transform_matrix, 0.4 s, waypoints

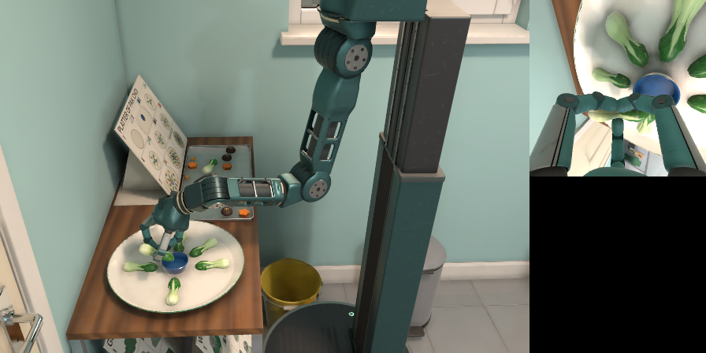R 537 132 67, 43 12 -89, -83 45 -34, 13, tips 0 -9 136, 5 3 136, -25 15 137. Base. Camera 300 1148 935, -3 -84 -54, -100 3 1
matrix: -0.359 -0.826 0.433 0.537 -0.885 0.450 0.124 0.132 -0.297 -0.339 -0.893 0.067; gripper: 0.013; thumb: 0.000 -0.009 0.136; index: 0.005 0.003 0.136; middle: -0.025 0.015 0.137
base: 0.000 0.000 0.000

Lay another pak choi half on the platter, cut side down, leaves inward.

matrix: 0.044 -0.988 0.150 0.554 -0.997 -0.035 0.064 0.173 -0.058 -0.153 -0.987 0.057; gripper: 0.000; thumb: 0.000 -0.006 0.133; index: 0.000 -0.001 0.132; middle: -0.019 0.011 0.134
